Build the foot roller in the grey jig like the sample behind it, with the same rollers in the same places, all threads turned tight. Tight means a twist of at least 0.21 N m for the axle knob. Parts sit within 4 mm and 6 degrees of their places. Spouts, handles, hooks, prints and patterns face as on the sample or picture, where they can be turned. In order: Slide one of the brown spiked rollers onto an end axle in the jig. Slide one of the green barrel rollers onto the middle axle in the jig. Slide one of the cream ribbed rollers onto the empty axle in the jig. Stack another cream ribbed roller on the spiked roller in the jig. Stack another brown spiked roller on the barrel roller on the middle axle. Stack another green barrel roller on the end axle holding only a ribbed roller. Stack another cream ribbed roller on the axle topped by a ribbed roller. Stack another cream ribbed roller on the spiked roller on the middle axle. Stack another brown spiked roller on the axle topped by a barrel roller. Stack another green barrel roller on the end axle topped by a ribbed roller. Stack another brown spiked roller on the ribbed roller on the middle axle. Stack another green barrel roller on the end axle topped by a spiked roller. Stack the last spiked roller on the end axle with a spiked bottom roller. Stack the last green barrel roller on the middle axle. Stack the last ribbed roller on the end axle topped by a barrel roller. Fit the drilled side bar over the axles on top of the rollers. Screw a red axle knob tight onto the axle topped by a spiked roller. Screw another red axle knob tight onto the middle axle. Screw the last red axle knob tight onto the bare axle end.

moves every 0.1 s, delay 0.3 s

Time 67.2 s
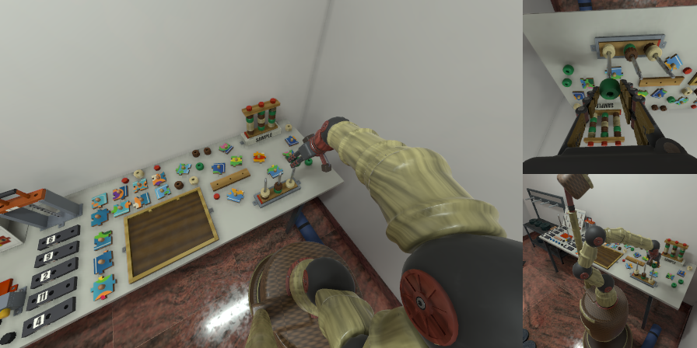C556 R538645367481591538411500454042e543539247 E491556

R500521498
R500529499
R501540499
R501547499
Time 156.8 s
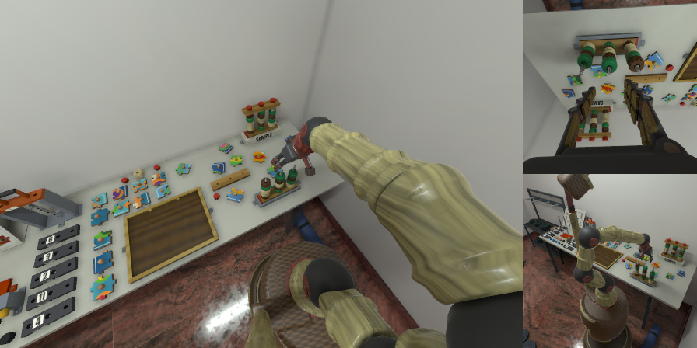C556 R521638359480591538411500454060e545536237 E491556

B494539500
B493545500
B493550501
B492555501
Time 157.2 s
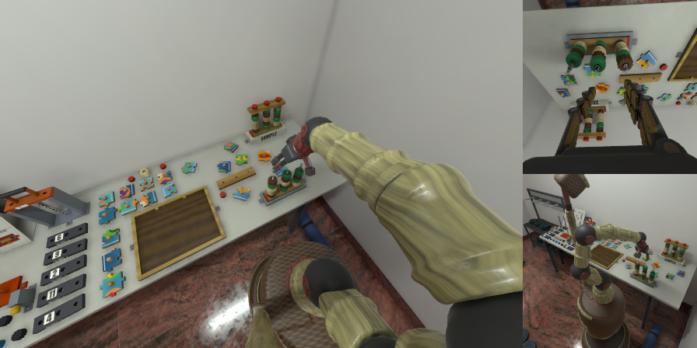C556 R521638359480591538411500454060e545536237 E491556

B492558500
B491560500
B491562500
B491562501
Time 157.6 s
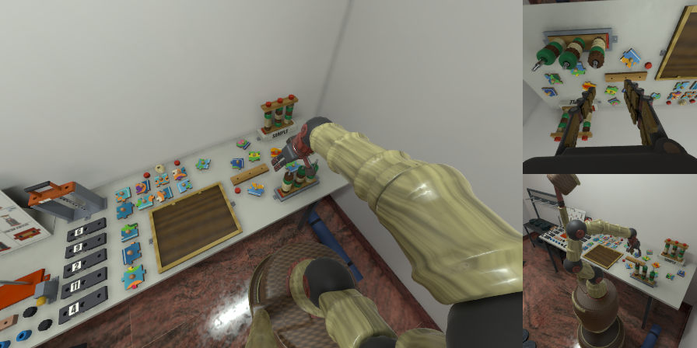C556 R521637359480590538411500454060e545536237 E491556

B491562500
B491560500
B491558500
B492554501
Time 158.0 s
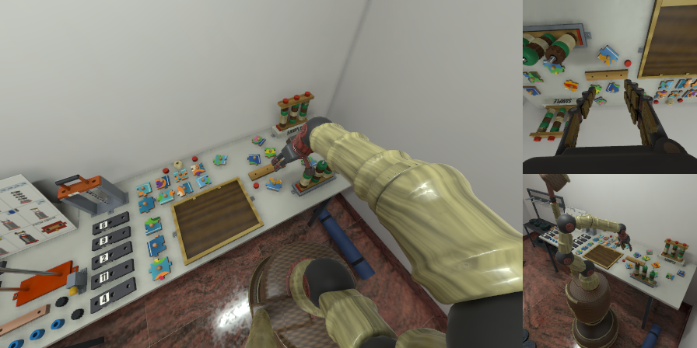C556 R521637359480591538411500454060e546536237 E491556

B493550501
B494544500
B494539500
B495532500
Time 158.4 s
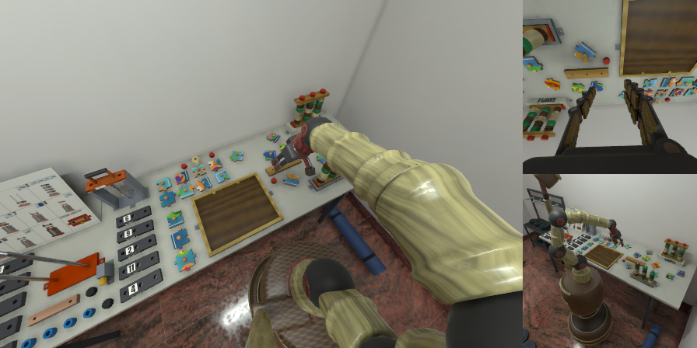C556 R522637359480591538411500454060e546536237 E491556

B496525500
B497518500
B499510500
hold
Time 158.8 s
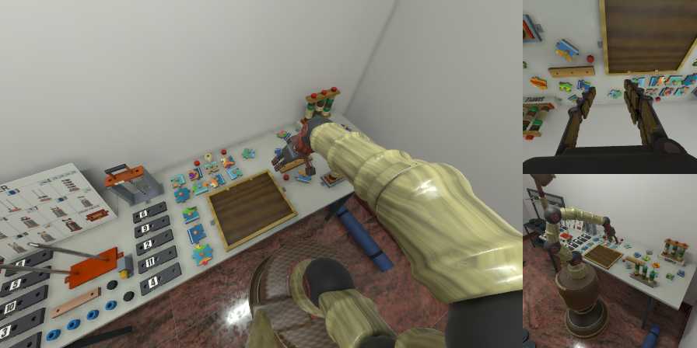C556 R522637359481591538411500454060e547536237 E491556

hold
hold
hold
hold
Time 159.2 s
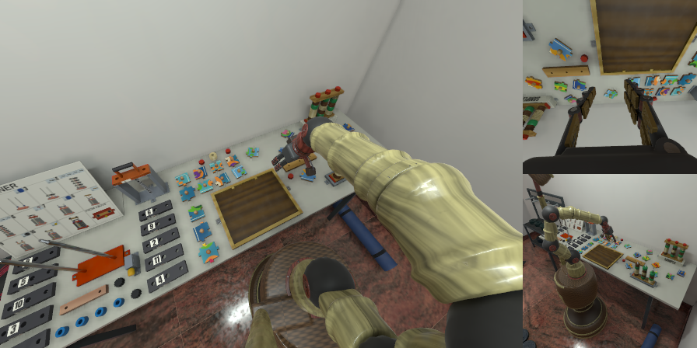C556 R522637359481591538411500454060e547536237 E491556

hold
hold
R490504506
R477509514
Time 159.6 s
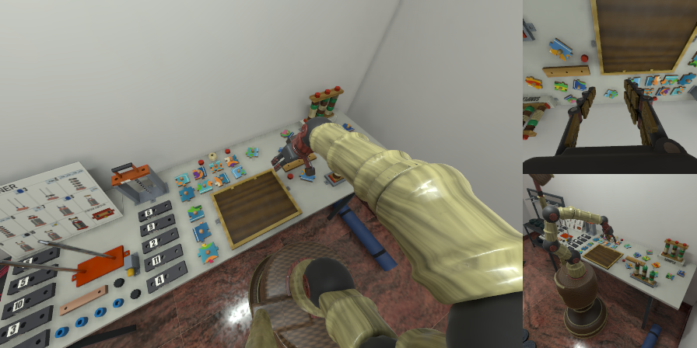C556 R521637359480591538411500454060e546536237 E491556

R465515521
R459518525
R455519527
R454518527
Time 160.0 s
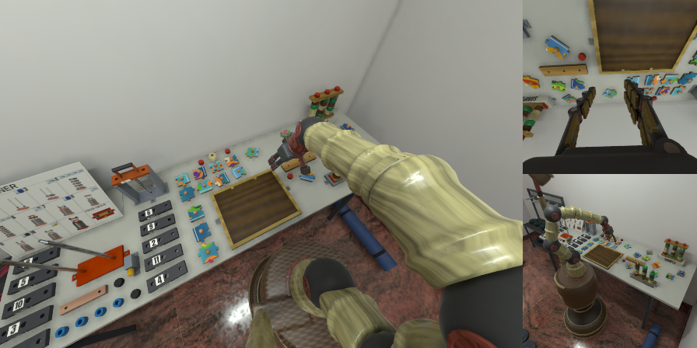C556 R517639362481591538411500454060e546536242 E491556

R454518527
R455518526
R455519527
R455519527
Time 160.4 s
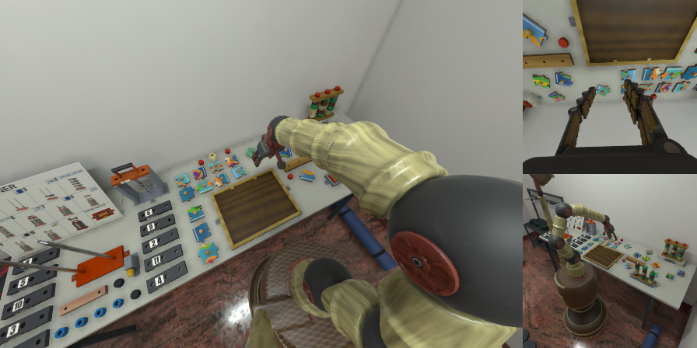C556 R499648373481591537411500454060e542536260 E491556

R454518528
R454518527
R454518527
R455518527
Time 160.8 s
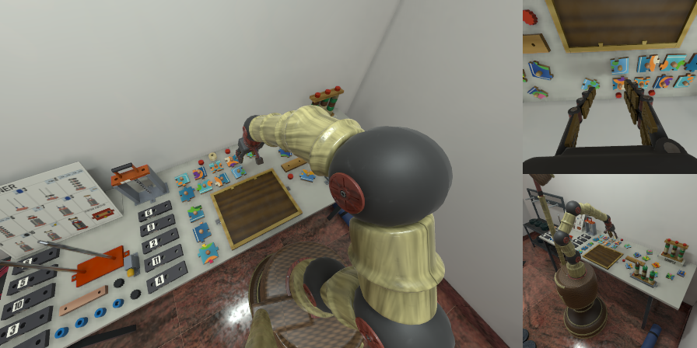C556 R480656384481591537411500454060e532540278 E491556

R455518528
R455518528
R455518528
R456518527
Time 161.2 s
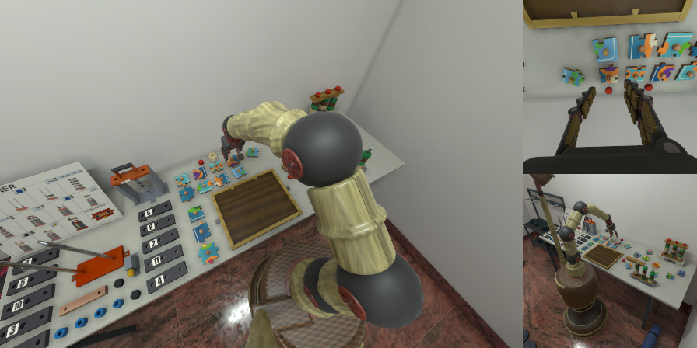C557 R460665396481591537411500454060e520547293 E491556

R457517526
R461515524
R471510518
R482506511
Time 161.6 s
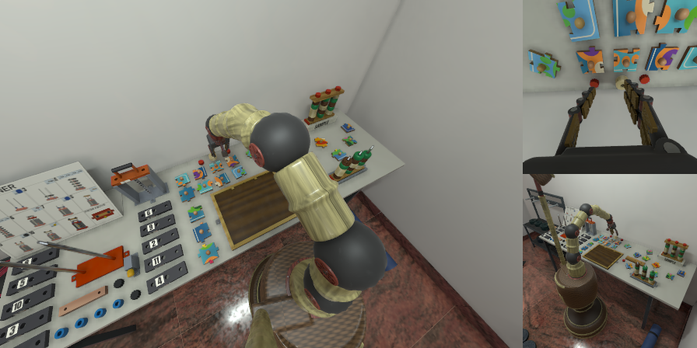C557 R442673407481591537411500454060e507558307 E491556

R491500506
R496499503
hold
hold
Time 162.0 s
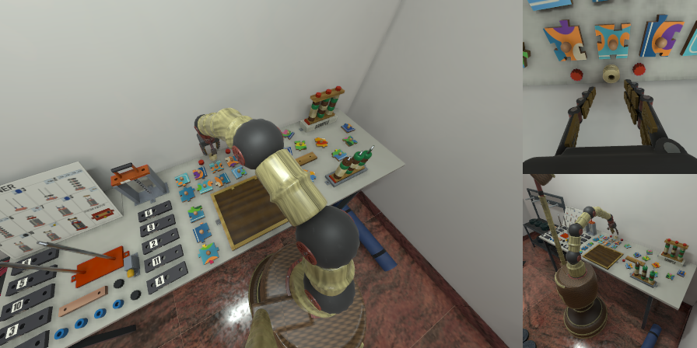C557 R429679414481591537411500454060e499568314 E491556

hold
hold
R501508500
R500519500
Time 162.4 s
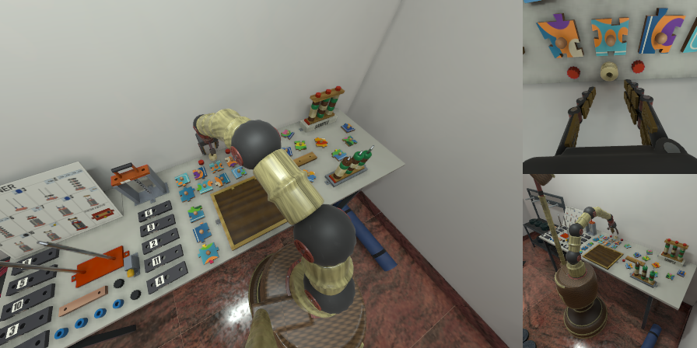C557 R427680416480591537411500454060e498569315 E491556

R501529500
R500530500
R501524499501500500500
R501515499501500500474
R501507499
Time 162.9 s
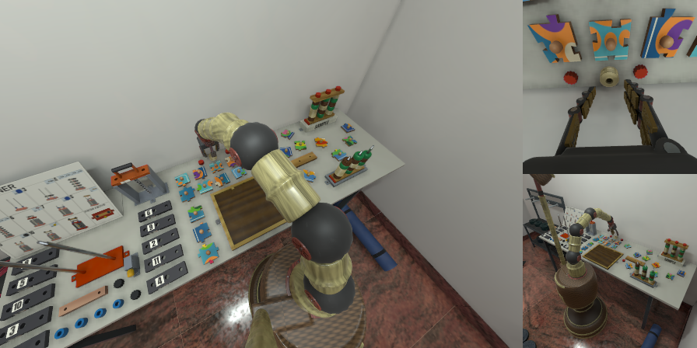C557 R427687416480591537411500454060e496572317 E491556

R501504499
hold
hold
hold
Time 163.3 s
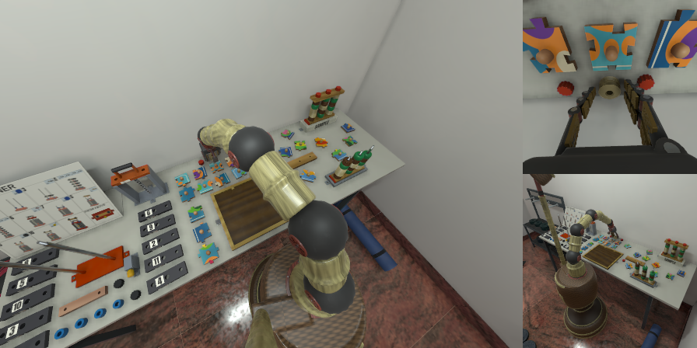C557 R427695416481590538411500454060e494576319 E491556

hold
hold
hold
R502484499
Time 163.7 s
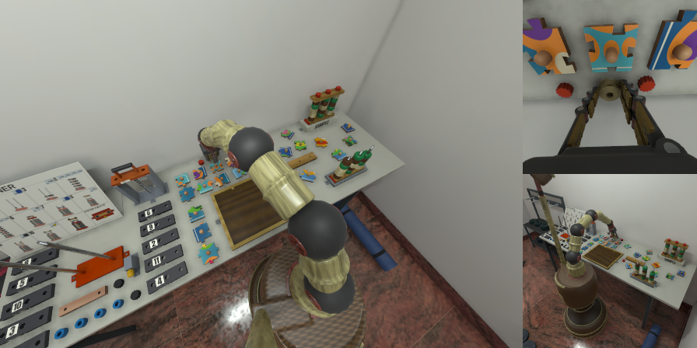C557 R427696416481590538411500454043e494577319 E491556

R505469499
R516456498
R530457496
R544466496
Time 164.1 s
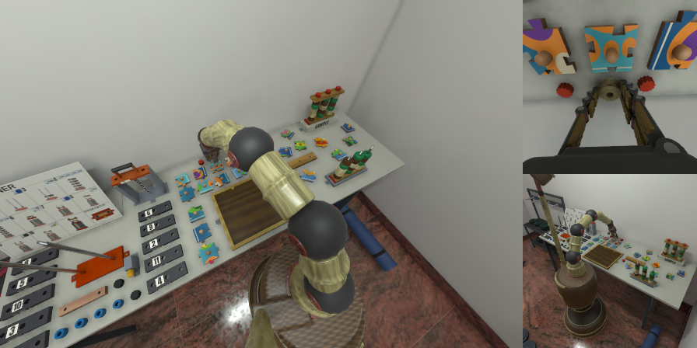C557 R427695416481591538411500454043e495576318 E491556

R552477495
R557484495
R557484495
R557484494
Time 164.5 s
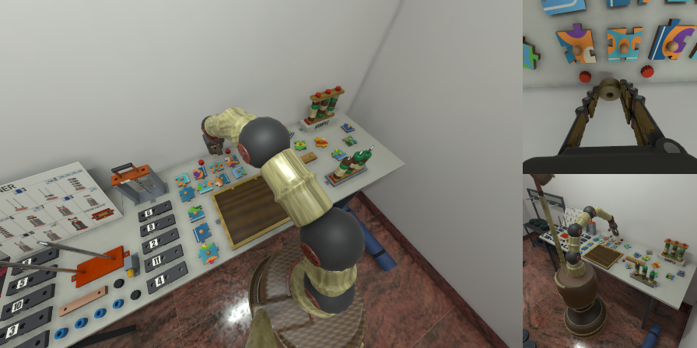C557 R438679415480590538411500454043e503564313 E491556

R556485494
R556485494
R557485495
R557485495
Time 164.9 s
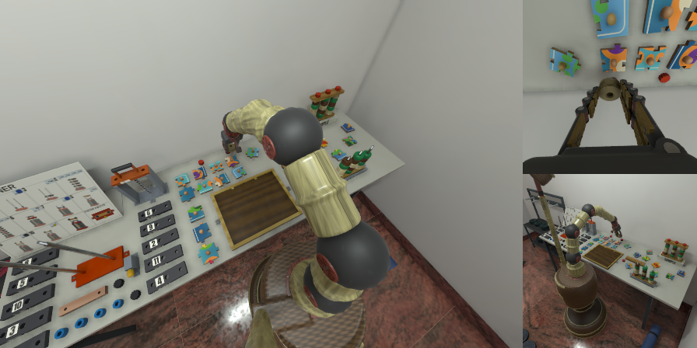C557 R461673413480590538411500454043e516555307 E491556

R557485495
R557485494
R557485494
R557485494
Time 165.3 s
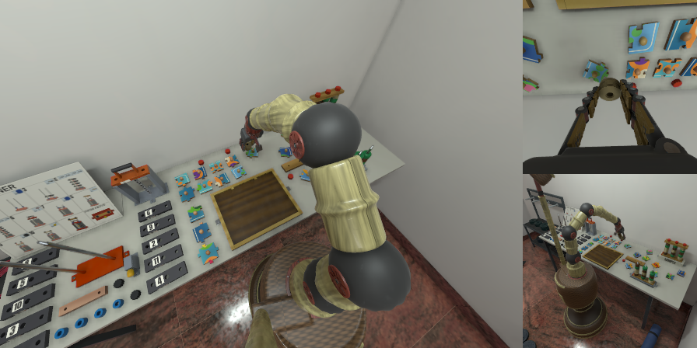C557 R484667411480590538411500454043e527549301 E491556

R557485495
R557485495
R557485495
R557485495
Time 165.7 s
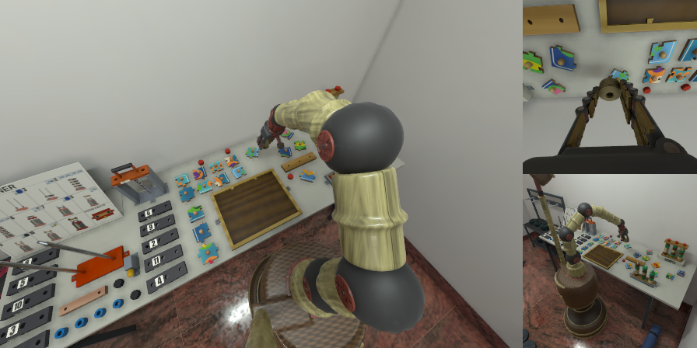C557 R507662409480590538411500454043e537545295 E491556

R557485494
R557486494
R557486495
R557485495
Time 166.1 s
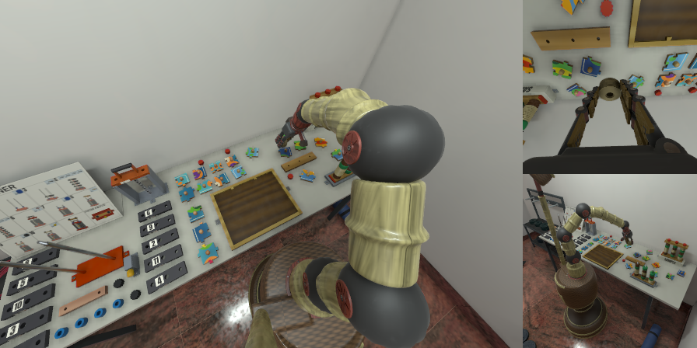C557 R530656407480590538411500454043e544542289 E491556

R557485495
R557486495
R556487495
R557488494
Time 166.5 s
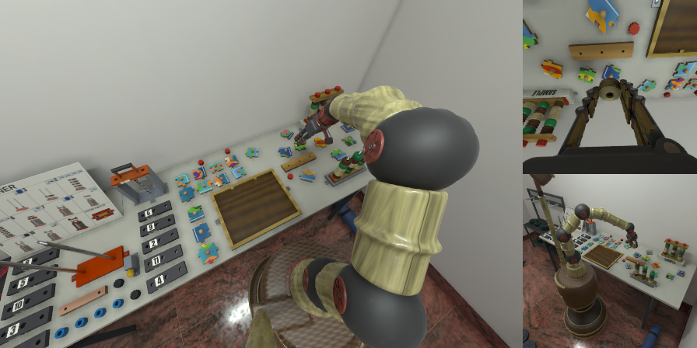C557 R553650405480590538411500454043e550541287 E491556

R557489494
R557491494
R557492495
R557494495
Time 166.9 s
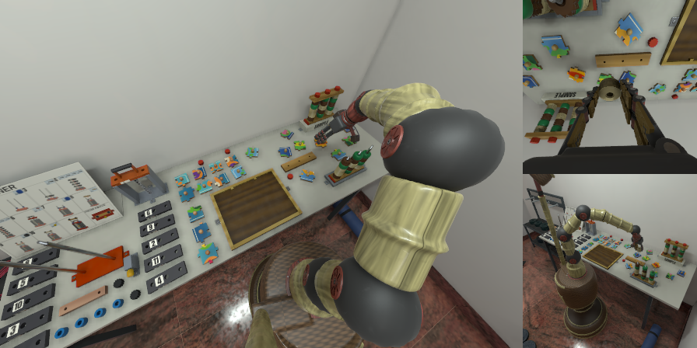C557 R576645403480590538411500454043e556541287 E491556

R557496495
R556497494
R555498494
R553499494500500500500
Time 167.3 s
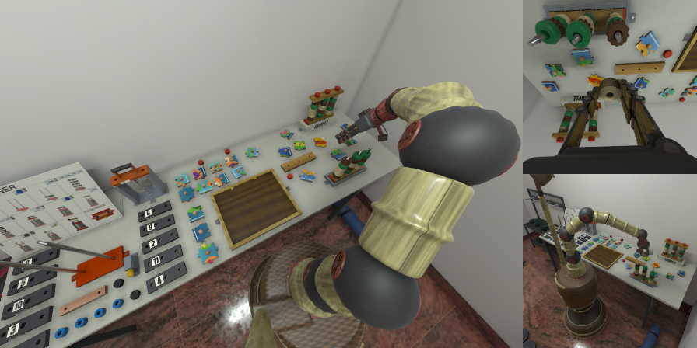C557 R600643401480590538411500454043e565543290 E491556

R549500495
R536501496
R523499497
R511498497
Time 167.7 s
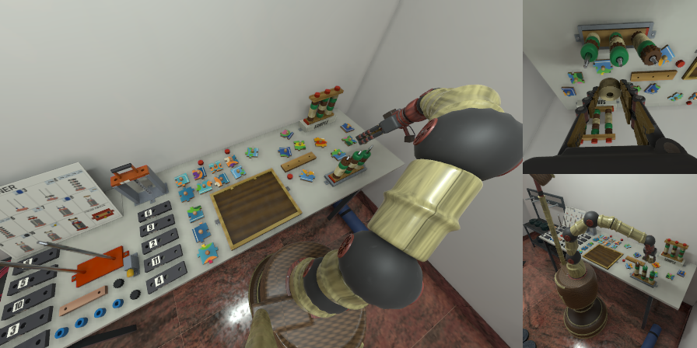C557 R623642399480590538411500454043e576547295 E491556

R505498498
hold
hold
hold
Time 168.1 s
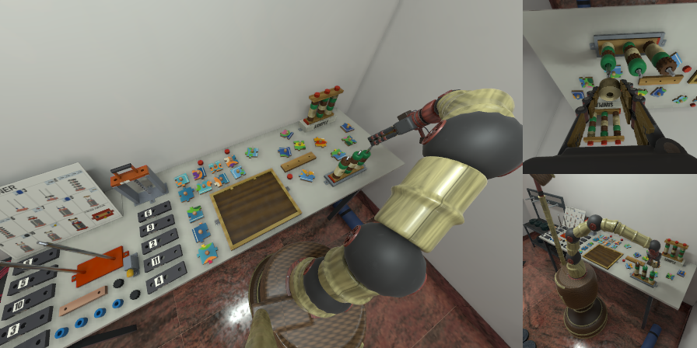C557 R635643398480590538411500454043e582550297 E491556

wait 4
R498497498
R497497498
hold
hold
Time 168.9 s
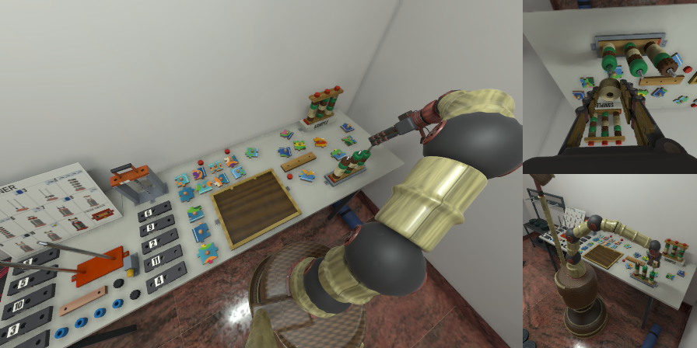C557 R636643398480590538411500454043e582550297 E491556

hold
R500506499
R500514499
R499519498
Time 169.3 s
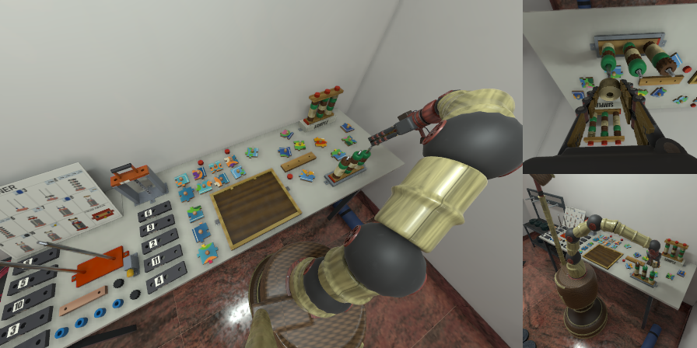C557 R635643398480590538411500454043e582550297 E491556

R499517499
R499516498
R499517498
R499519498
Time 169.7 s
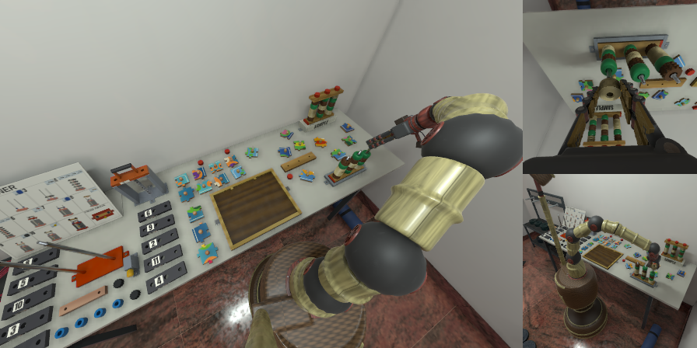C557 R635649398480590538411500454043e583552298 E491556

R499519499500500500517
R499514499
R499507499
hold
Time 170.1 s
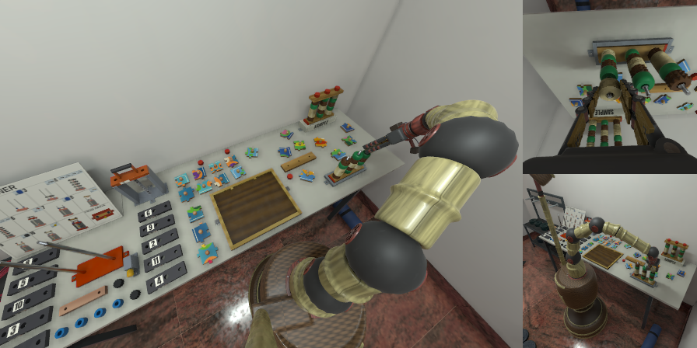C557 R635658398480590538411500454043e584554299 E491556

hold
hold
hold
R499499499
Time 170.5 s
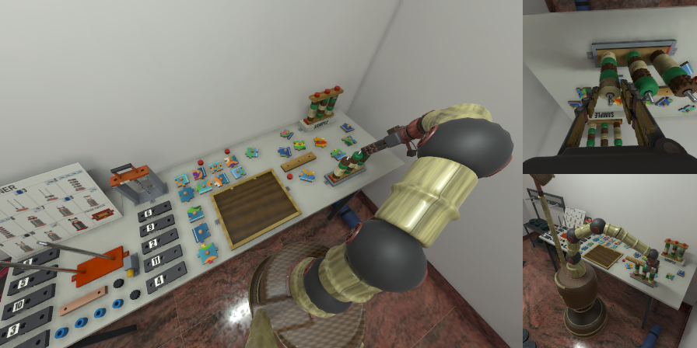C557 R635661398480590538411500454048e585556300 E491556

Re499507500
hold
hold
hold
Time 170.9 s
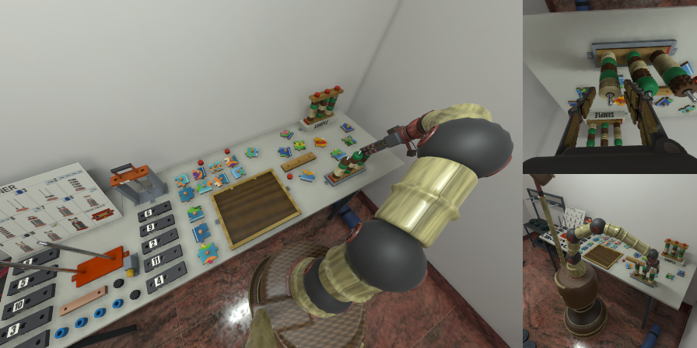C557 R635661398480590538411500454060e585556300 E491556

R500484499
R499469499500500500510
R493457500500498499500
R484457501499495498500
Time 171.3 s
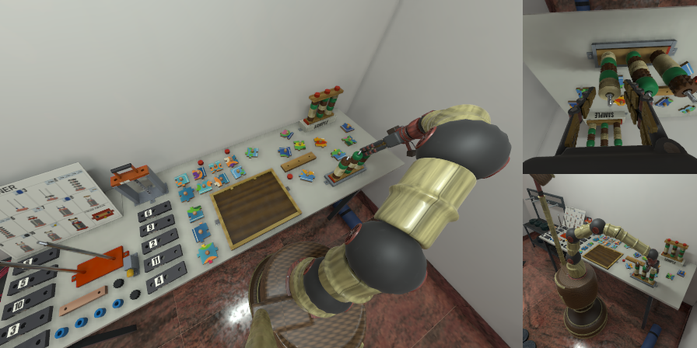C557 R635661398480590538411500454060e585556300 E491556

R475466503499489496500
R468478504499484495500
R461492505498482495500
R459499505498482495500
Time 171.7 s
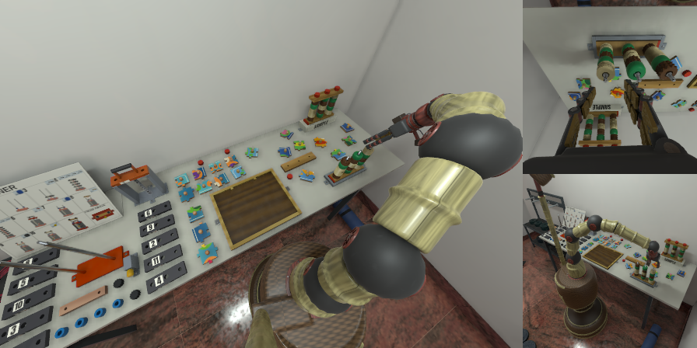C557 R631645398480591536414501450060e581551297 E491556

R463506504498481495500
R470510503498481495500
R471514503498481496500
R469518503498482495500
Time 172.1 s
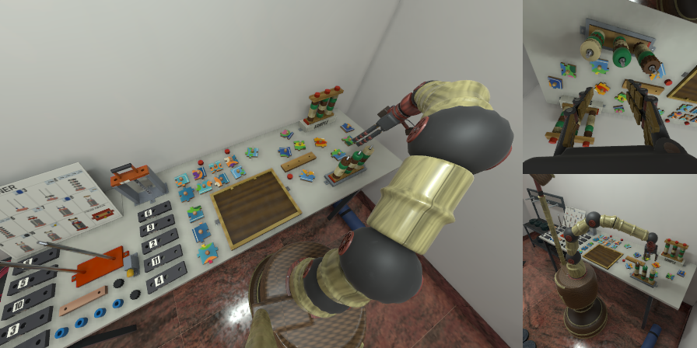C557 R616643401479594529430506429070e574548298 E491556

R466519503499482495500
R466518504499481495500
R466518504499481495500
R467519504498482495500
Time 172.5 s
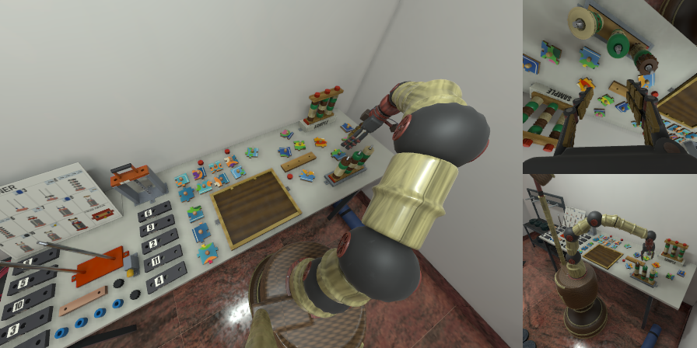C557 R603650402480596520452508413070e570549301 E491556

R467519503498482495500
R467519504499482495500
R466519503499482495500
R466519503499481494500
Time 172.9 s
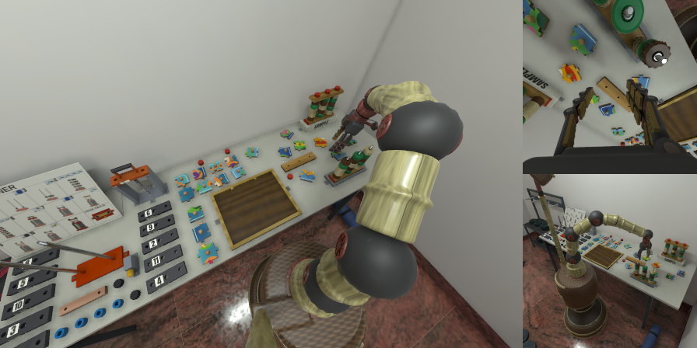C557 R590658404483598513477509403070e565551305 E491556

R467519504499481494500
R467519504498482495500
R467518504498482495500
R467519504499482495500
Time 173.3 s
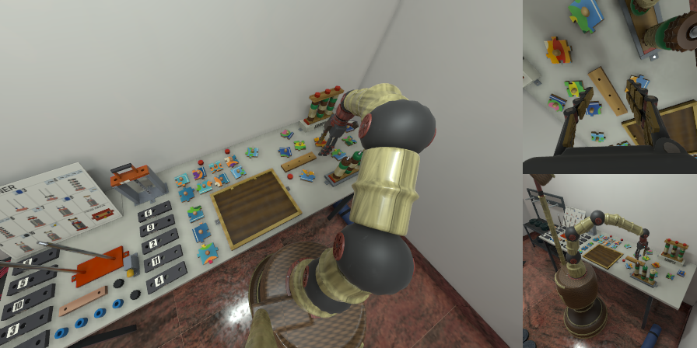C557 R576667406489599507505507400070e560553310 E491556

R469517504499483495500
R472516502499484496500
R479512502499488497500
R486507501500492498500
